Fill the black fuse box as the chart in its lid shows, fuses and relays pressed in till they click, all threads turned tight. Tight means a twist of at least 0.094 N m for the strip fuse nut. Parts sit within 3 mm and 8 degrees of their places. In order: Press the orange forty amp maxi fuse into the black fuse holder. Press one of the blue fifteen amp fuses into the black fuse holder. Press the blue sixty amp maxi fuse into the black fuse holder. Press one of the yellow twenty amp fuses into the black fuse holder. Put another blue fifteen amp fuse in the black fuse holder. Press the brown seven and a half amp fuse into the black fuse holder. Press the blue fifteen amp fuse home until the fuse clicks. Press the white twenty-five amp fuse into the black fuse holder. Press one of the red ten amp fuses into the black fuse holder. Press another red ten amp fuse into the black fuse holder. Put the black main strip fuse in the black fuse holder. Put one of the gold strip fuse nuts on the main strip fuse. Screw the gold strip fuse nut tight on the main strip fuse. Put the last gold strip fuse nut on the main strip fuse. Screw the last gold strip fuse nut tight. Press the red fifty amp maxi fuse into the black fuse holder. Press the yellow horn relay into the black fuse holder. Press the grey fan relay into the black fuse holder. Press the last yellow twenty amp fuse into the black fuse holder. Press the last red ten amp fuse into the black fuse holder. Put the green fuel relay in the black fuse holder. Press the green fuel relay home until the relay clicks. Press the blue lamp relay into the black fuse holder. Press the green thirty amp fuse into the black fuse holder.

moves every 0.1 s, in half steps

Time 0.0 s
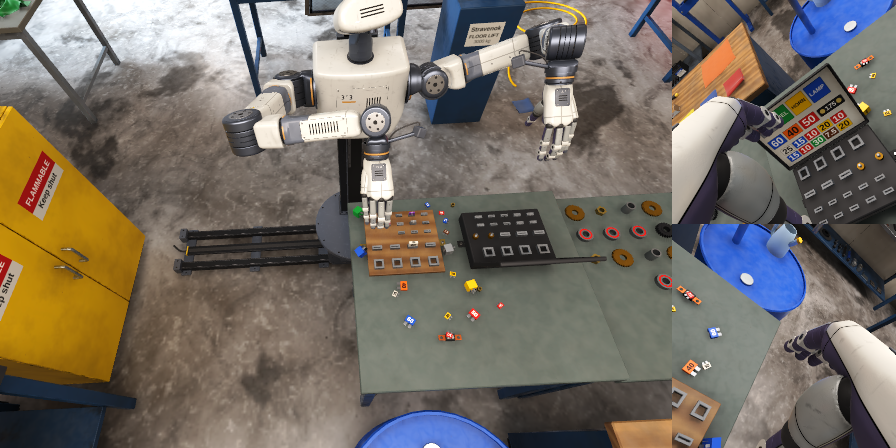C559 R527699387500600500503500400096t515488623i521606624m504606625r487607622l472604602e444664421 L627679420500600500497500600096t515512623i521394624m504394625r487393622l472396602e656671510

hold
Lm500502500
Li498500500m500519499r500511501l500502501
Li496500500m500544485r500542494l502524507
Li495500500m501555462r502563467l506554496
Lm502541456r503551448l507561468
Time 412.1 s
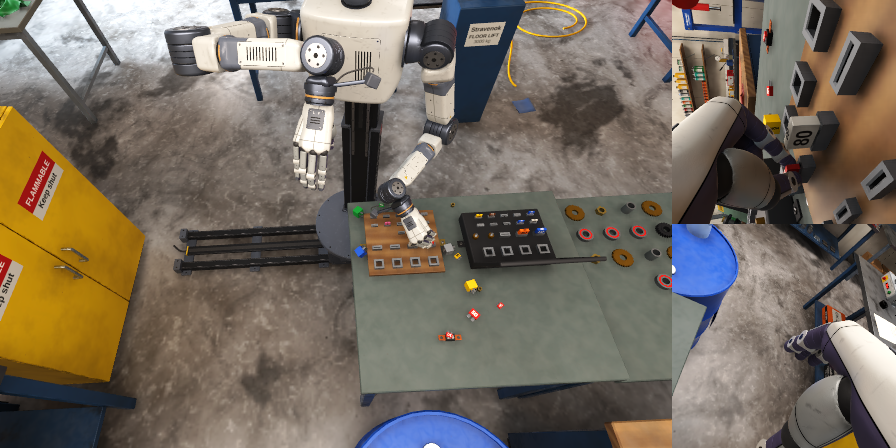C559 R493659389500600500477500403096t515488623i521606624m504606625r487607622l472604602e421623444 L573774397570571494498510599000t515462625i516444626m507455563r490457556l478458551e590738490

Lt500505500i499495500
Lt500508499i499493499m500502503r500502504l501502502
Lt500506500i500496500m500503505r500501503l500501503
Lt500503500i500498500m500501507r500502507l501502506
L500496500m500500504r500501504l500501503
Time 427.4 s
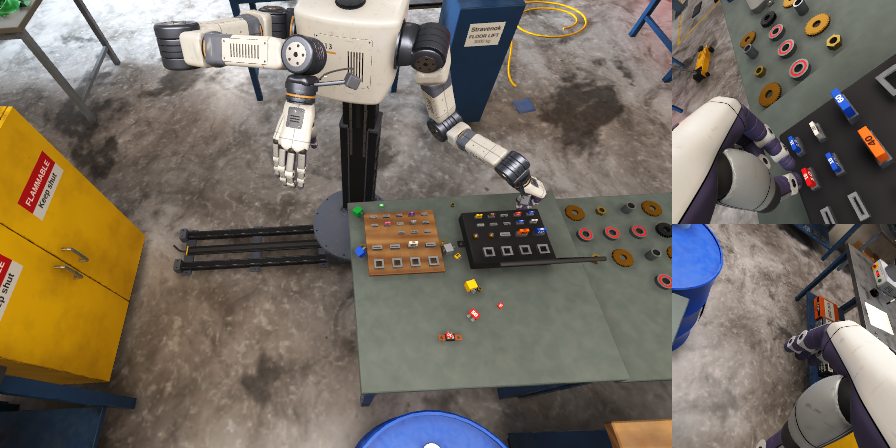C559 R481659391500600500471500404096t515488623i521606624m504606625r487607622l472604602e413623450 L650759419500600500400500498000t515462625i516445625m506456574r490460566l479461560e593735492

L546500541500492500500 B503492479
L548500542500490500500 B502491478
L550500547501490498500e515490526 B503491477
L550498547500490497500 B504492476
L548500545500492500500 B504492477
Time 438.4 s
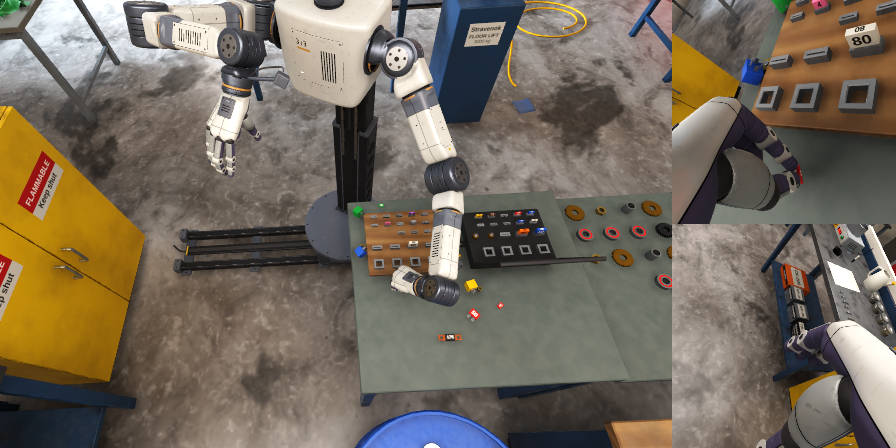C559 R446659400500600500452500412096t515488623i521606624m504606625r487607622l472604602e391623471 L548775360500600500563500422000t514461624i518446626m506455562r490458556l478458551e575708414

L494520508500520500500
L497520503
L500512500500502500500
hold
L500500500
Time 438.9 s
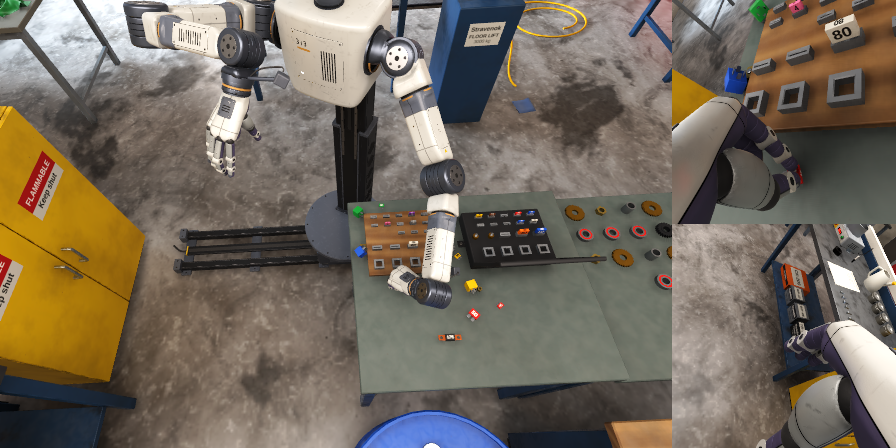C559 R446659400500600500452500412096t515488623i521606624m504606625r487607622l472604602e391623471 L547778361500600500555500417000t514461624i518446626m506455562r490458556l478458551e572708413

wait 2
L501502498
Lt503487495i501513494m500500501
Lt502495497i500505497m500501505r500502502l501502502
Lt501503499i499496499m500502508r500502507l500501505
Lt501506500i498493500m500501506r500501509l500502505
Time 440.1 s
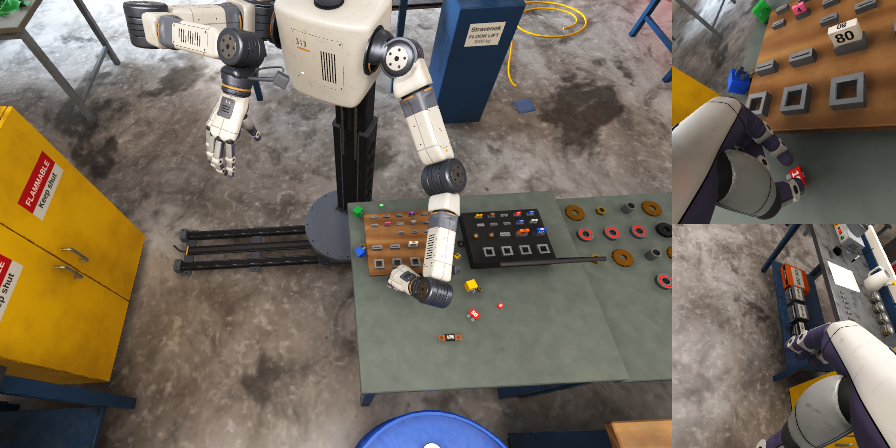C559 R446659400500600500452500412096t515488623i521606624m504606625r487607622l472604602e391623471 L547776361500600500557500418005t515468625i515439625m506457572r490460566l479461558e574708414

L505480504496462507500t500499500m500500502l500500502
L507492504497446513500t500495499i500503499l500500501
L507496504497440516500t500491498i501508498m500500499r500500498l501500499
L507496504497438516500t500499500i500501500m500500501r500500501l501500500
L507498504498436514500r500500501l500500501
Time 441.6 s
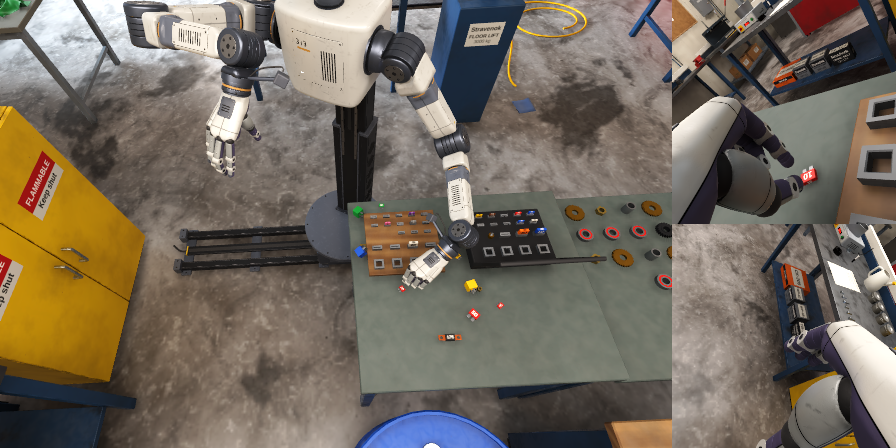C559 R446659400500600500452500412096t515488623i521606624m504606625r487607622l472604602e391623471 L552771363469593481573536558001t515465624i516441625m507457574r490460566l478461560e591726464

L506498502514444524500
L507498504514444524500
L507498504515444526500
L505498504517444527500
L505498504519446527500
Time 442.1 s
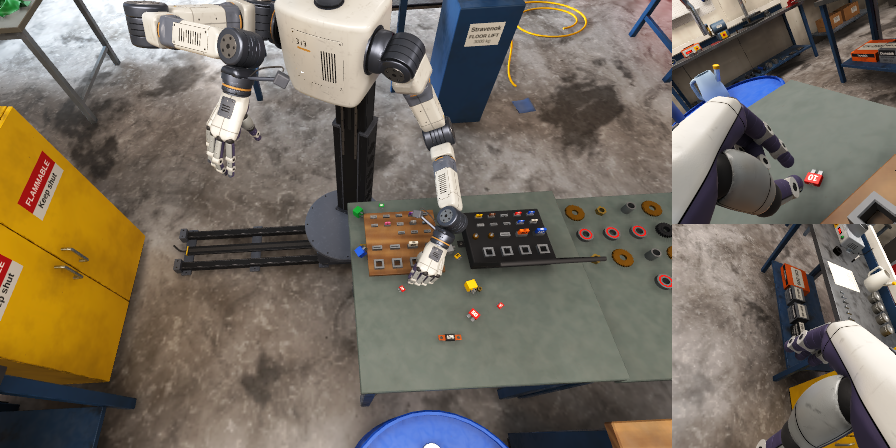C559 R446659400500600500452500412096t515488623i521606624m504606625r487607622l472604602e391623471 L553770364459587475524537590001t515465624i516441625m507457575r490460566l478461560e583731478

L505500504521446528500
L506500502523446529500e442522529
L505498504523448529500e455514523
L506498502524448530500e463510516
L506498502524450530500e467510509
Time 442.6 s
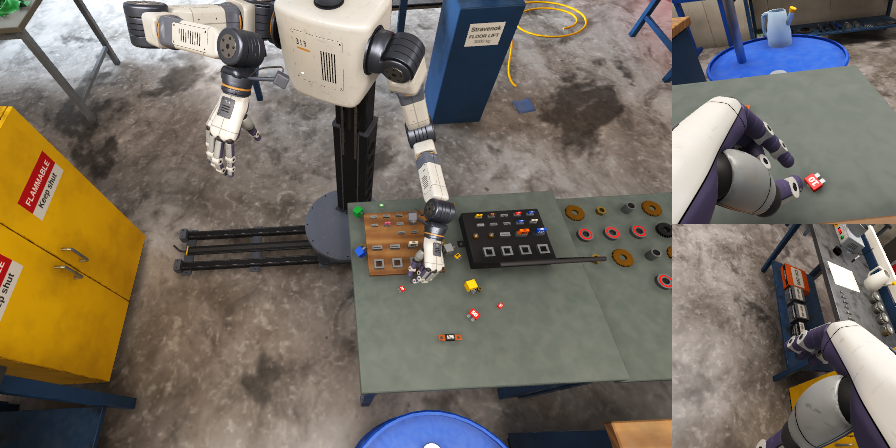C559 R446659400500600500452500412096t515488623i521606624m504606625r487607622l472604602e391623471 L554770365449581469470517594001t515465624i516441625m507457575r490460566l478461560e570736485

L506504502522458526500e475508505
L503510503516472518500e489504501
L502512501509484510500e497500500
hold
L500504500502498501500
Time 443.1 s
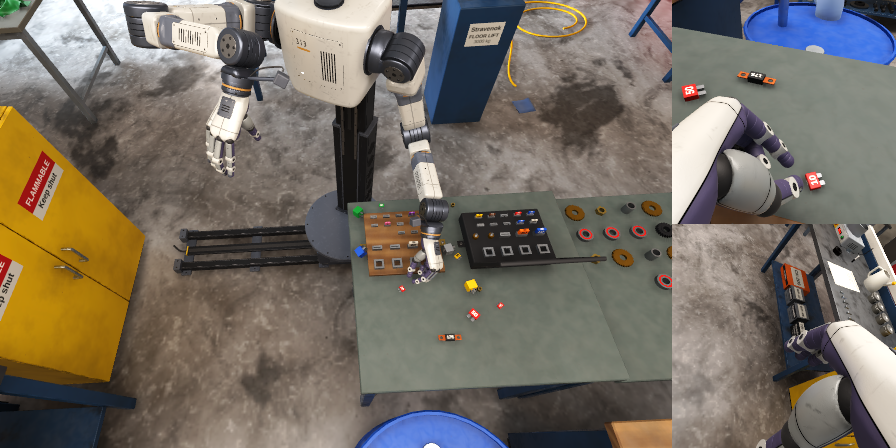C559 R446659400500600500452500412096t515488623i521606624m504606625r487607622l472604602e391623471 L555771365445577466448500585001t515465624i516441625m507457575r490460566l478461560e567737486

hold
L500500500
L495504496e508498496
L485512490500502500500e516498490
L477522484e518498481
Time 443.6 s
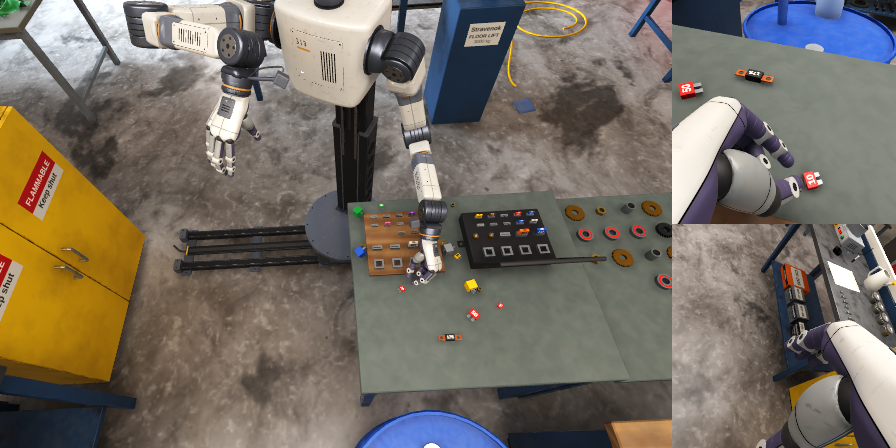C559 R446659400500600500452500412096t515488623i521606624m504606625r487607622l472604602e391623471 L553773364445577467448500585001t515465624i516441625m507457575r490460566l478461560e568737484

L471528479498502499500e515498476
L476530485e509498479
L488528493500502500500e503500490
L497520500e499500494
L500508500e498500499
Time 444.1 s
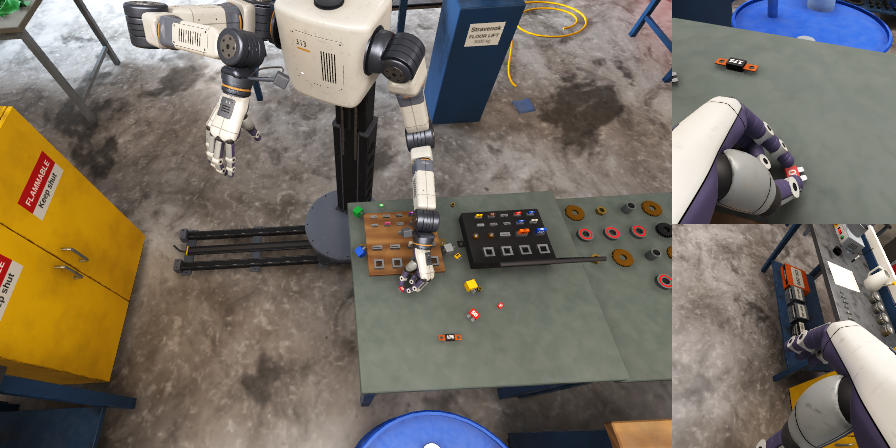C559 R446659400500600500452500412096t515488623i521606624m504606625r487607622l472604602e391623471 L549780361445576467449500586001t515465624i516441625m507457575r490460566l478461560e570737481

hold
hold
L500502500t499495500i500504500
hold
Lt499495500i500505500
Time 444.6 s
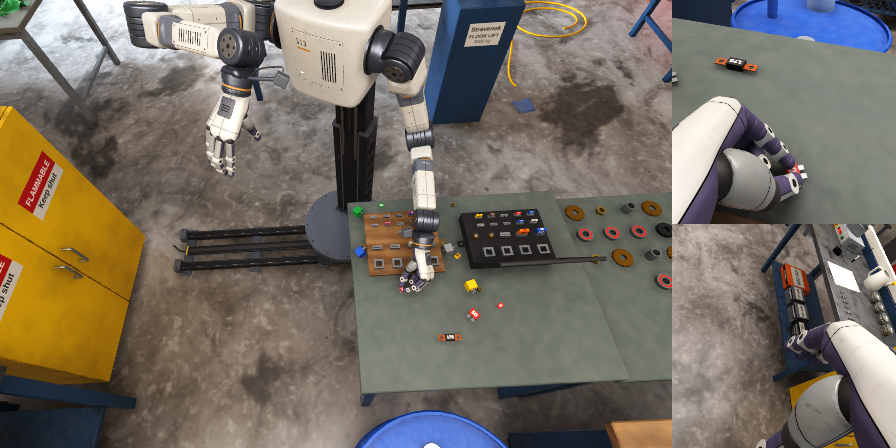C559 R446659400500600500452500412096t515488623i521606624m504606625r487607622l472604602e391623471 L549780361445576467449500586000t516462625i516443626m507457574r490460566l478461560e570737481

Lt499494500i500501500
Lt500494498i501505498m500500499r500500499l500500499
Lt500491496i502510496m500500497r500500497l500500497
L500502500t501487494i503515494l501500497
L500494500m500500497r500500497
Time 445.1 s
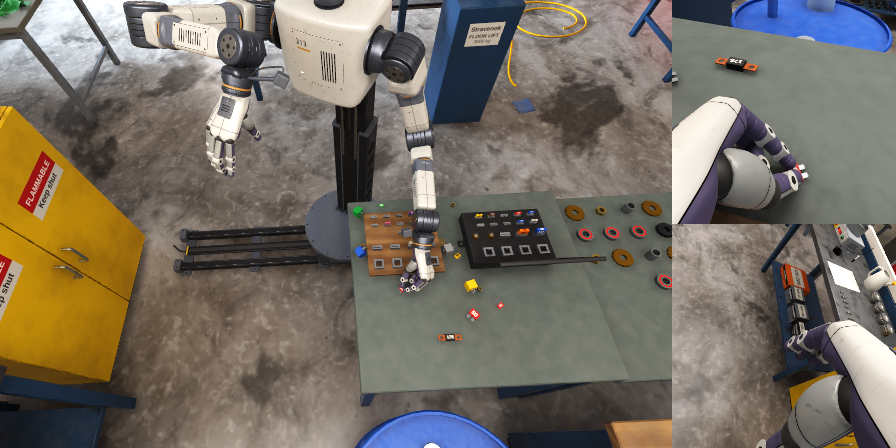C559 R446659400500600500452500412096t515488623i521606624m504606625r487607622l472604602e391623471 L549780361445577467449500586000t516460624i517444626m507457572r490460564l479461557e570737481

L500482500t500489496i502512496m500500497r500500497l501499498
L500468500t500493497i500508497m500500497l501499498
L500462500t501495498i500506498m500500497r500500497l500500498
L500474500m500500497r500500497l500500498
Lt501494498m500500497l500500498
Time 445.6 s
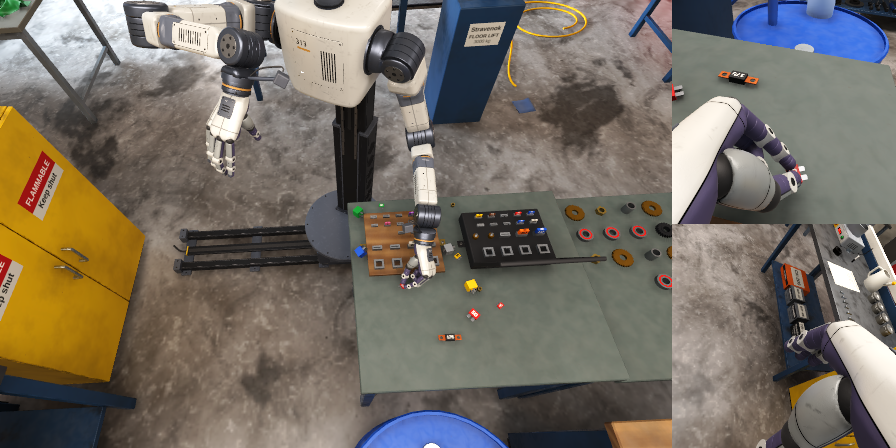C559 R446659400500600500452500412096t515488623i521606624m504606625r487607622l472604602e391623471 L549773361445577467449500586000t515461624i517444625m507456567r490460560l479460554e570736481

Lm500499498r500499498l500499498
hold
Le508498499
Le539486494
Le574472486
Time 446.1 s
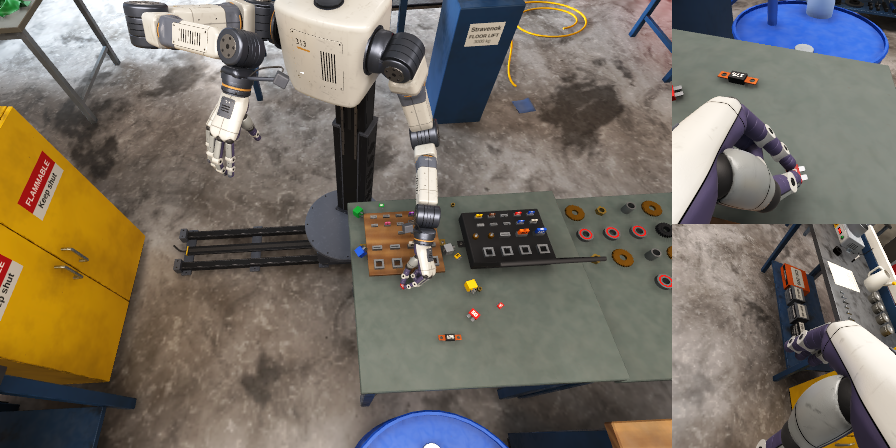C559 R446659400500600500452500412096t515488623i521606624m504606625r487607622l472604602e391623471 L549773361445577467449500586000t515461624i517444625m507456566r490459558l479459552e574735481

Le585462479
Le581458474
Le578456469
Le571454465
Le565452460
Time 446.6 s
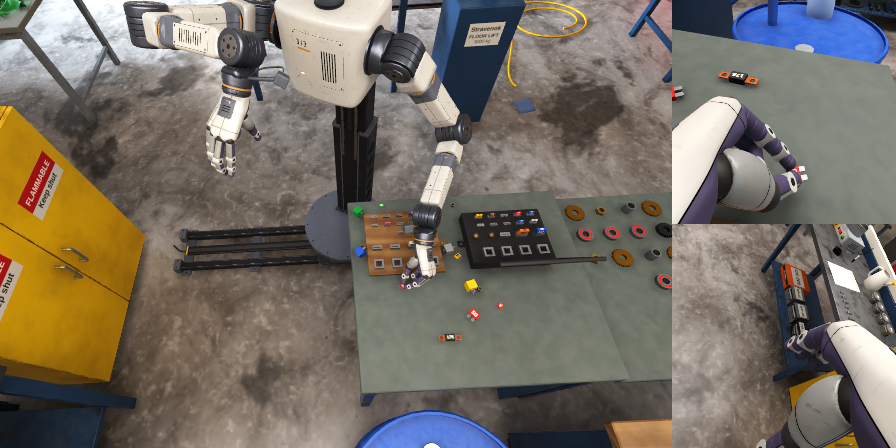C559 R446659400500600500452500412096t515488623i521606624m504606625r487607622l472604602e391623471 L549773361445577467449501586000t515461624i517444625m507456566r490459558l479459552e595724474

Le559450458
Le553448455
Le545446452
Le541446451
Le535446449
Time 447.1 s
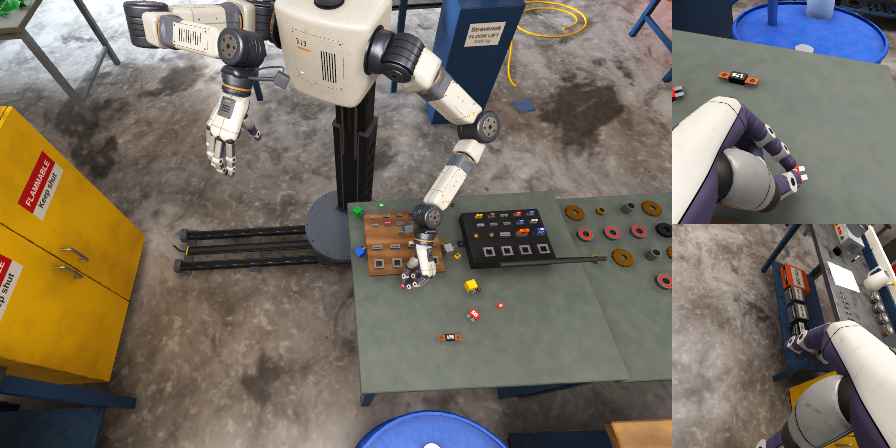C559 R446659400500600500452500412096t515488623i521606624m504606625r487607622l472604602e391623471 L549773361445577467449501586000t515461624i517444625m507455566r490459558l479459552e608711463

Le530446445
Le523446444
Le515462460
hold
hold
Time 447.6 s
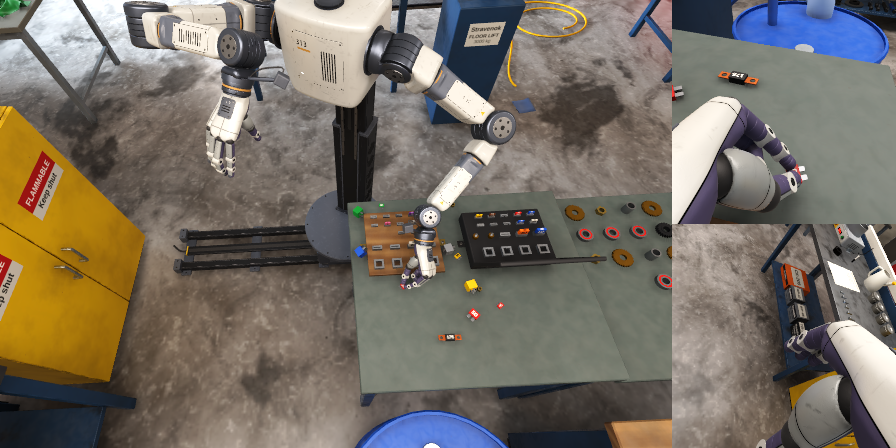C559 R446659400500600500452500412096t515488623i521606624m504606625r487607622l472604602e391623471 L549773361445577467449500586000t515461624i517444625m507455566r490459558l479459552e614700452

hold
hold
L500492500494506495500
L499482502486512488500
L497472503477518481500
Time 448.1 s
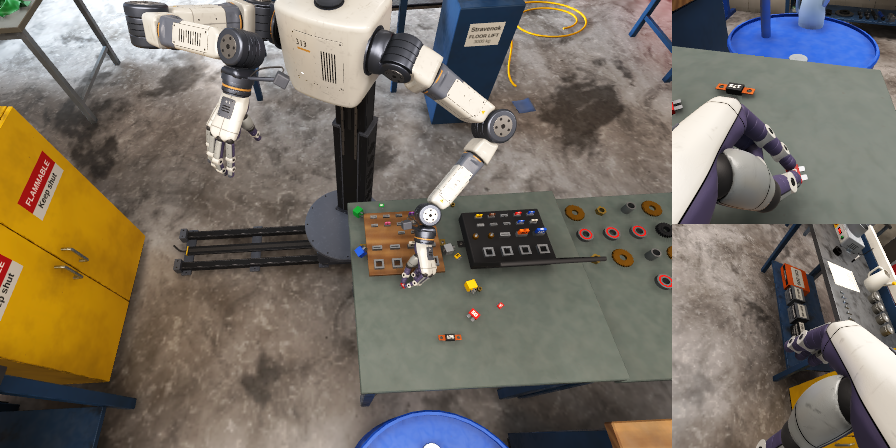C559 R446659400500600500452500412096t515488623i521606624m504606625r487607622l472604602e391623471 L549770361447578465455509589000t515461624i517444625m507455566r490459558l479459552e614700453

L498466506472524474500
L497466513467528470500e511494525
L496470517466532469500e508496530
L495476522467532467500t501493498i501507498r499499500
L495482527470530467500t501492497i501508497m500500499r499499499
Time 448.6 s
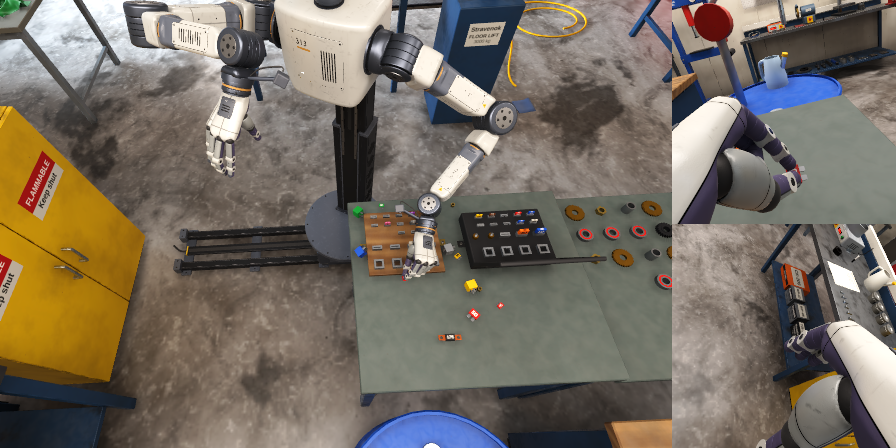C559 R446659400500600500452500412096t515488623i521606624m504606625r487607622l472604602e391623471 L548762365460580455487544589000t515461624i517445626m507455566r490458558l479459552e616699461

L495488535471530466500t501490497i501509496m500500498l500499499
L494492539471530466500t501492498i501508497r500499498e505502541
L493496543471530466500t501493498i501506498e506498536
L493500546474530465500t501494498r500499500
L493502546477530462500m500500501r500500501l501501501
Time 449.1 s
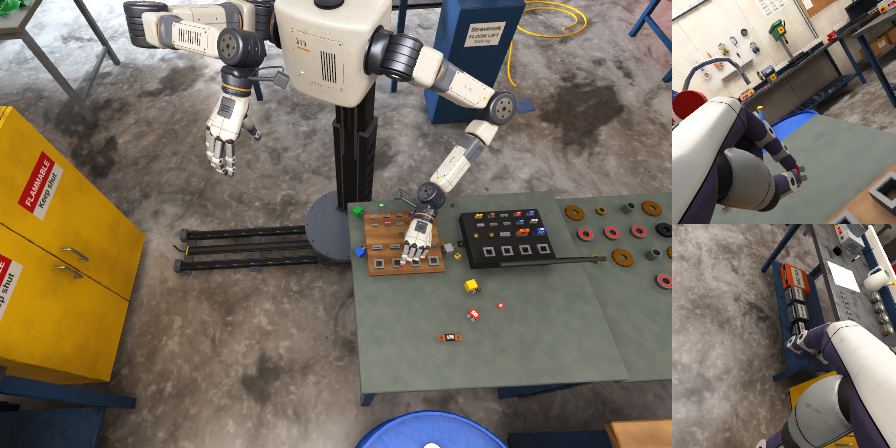C559 R446659400500600500452500412096t515488623i521606624m504606625r487607622l472604602e391623471 L547761376472579445529561574000t514461624i517445625m507455564r490457557l478458552e618699470

L493500546475530461500
L492500548476530460500
L492502548479530459500
L493500546481530458500
L493500546481530458500
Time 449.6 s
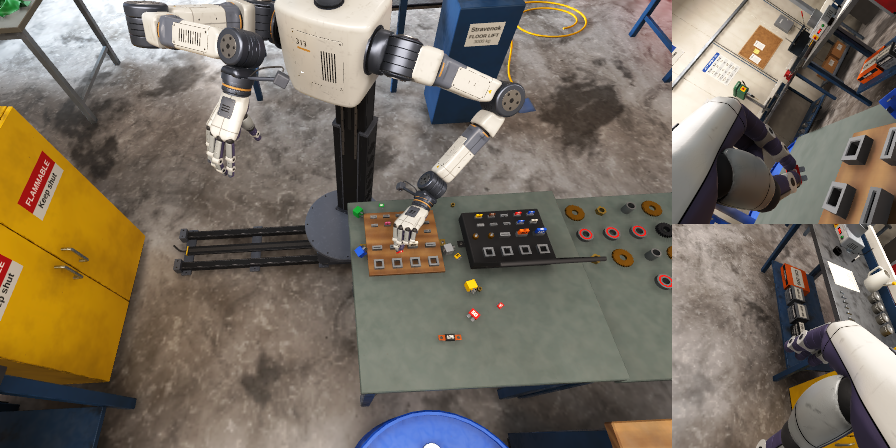C559 R446659400500600500452500412096t515488623i521606624m504606625r487607622l472604602e391623471 L545761388486575435569554548000t514461624i517445625m507455565r490458558l479459552e622691472

L493500546482528459500
L493502543484526460500
L495504535487524463500
L495506527488520467500e504488501
L496510523492518470500e504490495
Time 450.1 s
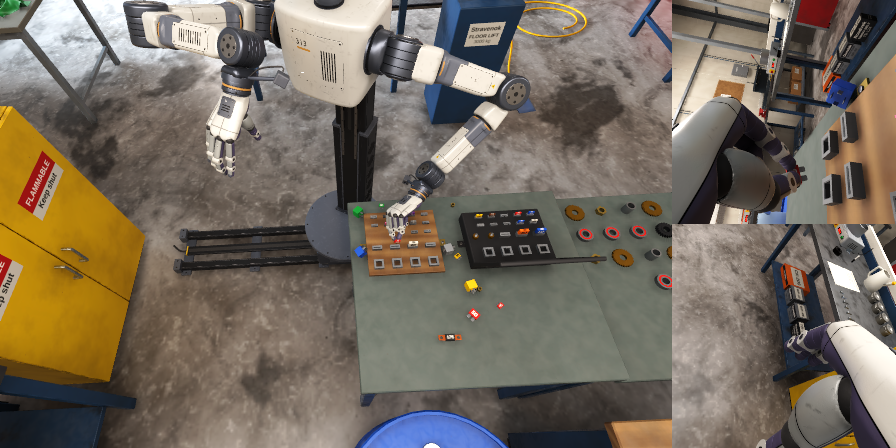C559 R446659400500600500452500412096t515488623i521606624m504606625r487607622l472604602e391623471 L544762398496569428592531525000t514461624i517445625m507455565r490458558l479459552e624686474

L497516519492516470500e503492484
L498522512492516470500e502494470
L498524506493516471500e499494460
L499530502494514476500e494504466
L500534500496510483500
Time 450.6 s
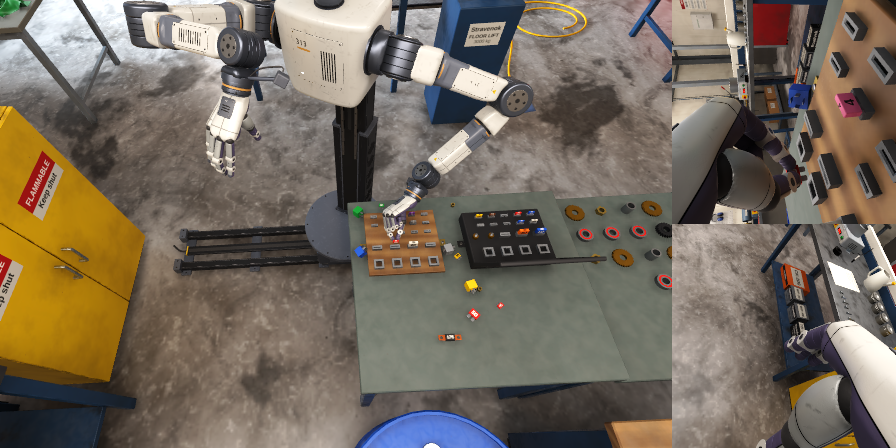C559 R446659400500600500452500412096t515488623i521606624m504606625r487607622l472604602e391623471 L544768400503565424599508510000t514461624i517445625m507455565r490458558l479459552e624685467

L500522500
L499506502500500497500
hold
L500500500
hold
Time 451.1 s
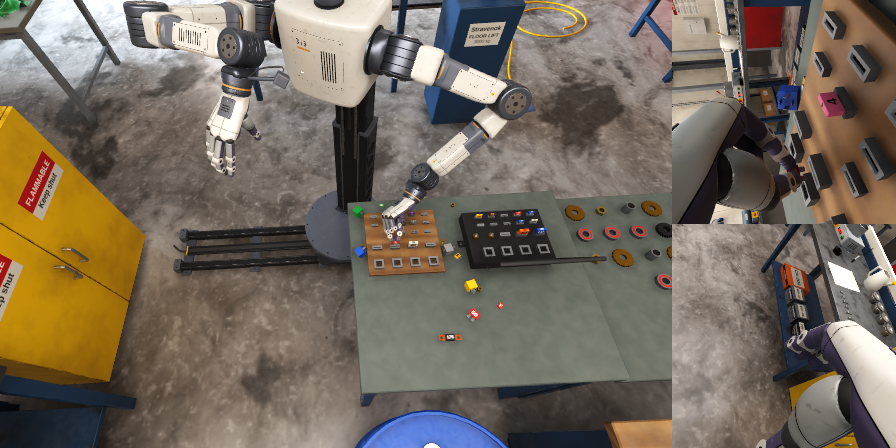C559 R446659400500600500452500412096t515488623i521606624m504606625r487607622l472604602e391623471 L544770400504564423599506510000t514461624i517445625m507455565r490458558l479459552e623687466

L501506498
L503512500
L502514501
L499512502
L500506500
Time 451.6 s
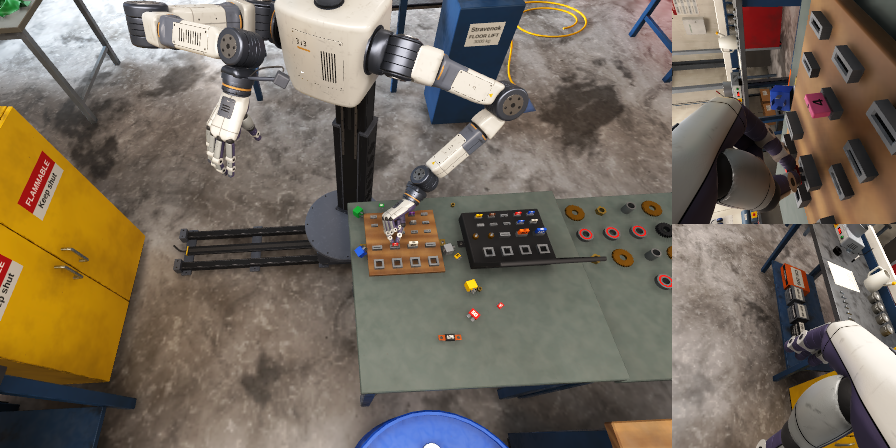C559 R446659400500600500452500412096t515488623i521606624m504606625r487607622l472604602e391623471 L544773400504564423599506510000t514461624i517445625m507455565r490458558l479459552e623689467

hold
hold
hold
L500504500
L500506500
Lt501497499i500503499m500500502r500500502l500500502
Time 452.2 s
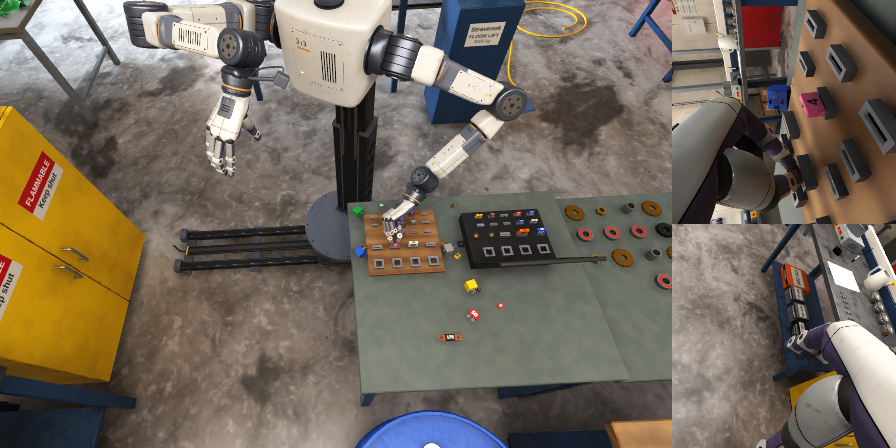C559 R446659400500600500452500412096t515488623i521606624m504606625r487607622l472604602e391623471 L544774400504564423599506510000t514461624i517445625m507455565r490458558l479459552e622690468

Lt501502500i499498500m500501505l501502503
Lt501506500i499495500m500503506r500502506l500501504
Lt500507500i499494500m500501507r500501503
Lt500505500l500500502
Lr500500502l500500502
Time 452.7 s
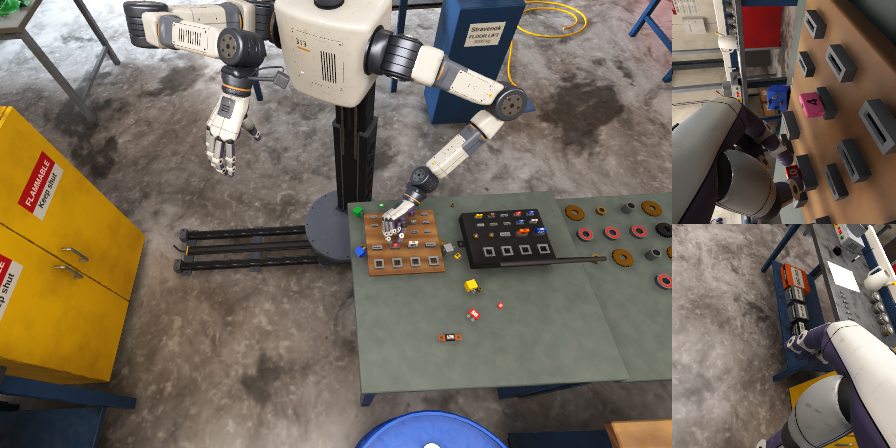C559 R446659400500600500452500412096t515488623i521606624m504606625r487607622l472604602e391623471 L544774400504564424599506510004t515467624i516439625m507457574r490459564l478460558e622690468

hold
L500498500r500500502l500500502
L500484500502500501500r500500502
L498468499505496504500
L498470496513482513500r500501501l501501501
L499480494519468524500t500501500i500499500
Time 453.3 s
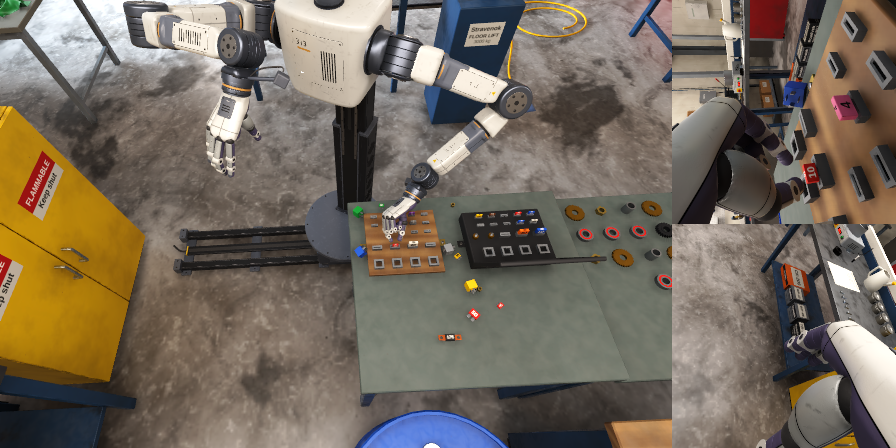C559 R446659400500600500452500412096t515488623i521606624m504606625r487607622l472604602e391623471 L544768399506569428598512519005t515468624i516439625m507457574r490460566l479461560e624686466

L499486494524458528500
L498488493525454529500e497508497
L496490492524452528500e495512493
L498490490524450525500e493518496
L499492492525448520500e490524499
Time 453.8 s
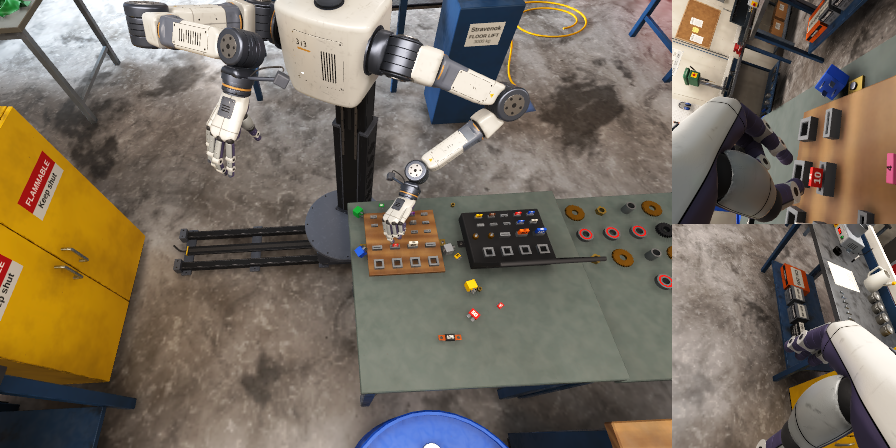C559 R446659400500600500452500412096t515488623i521606624m504606625r487607622l472604602e391623471 L544766398513586450574525562006t515469624i516438625m507457574r490460566l479461560e623689466

L499492492523446519500e486532501
L498490493521446515500
L498490490519446511500
L498492490519444508500
L498492490519442505500
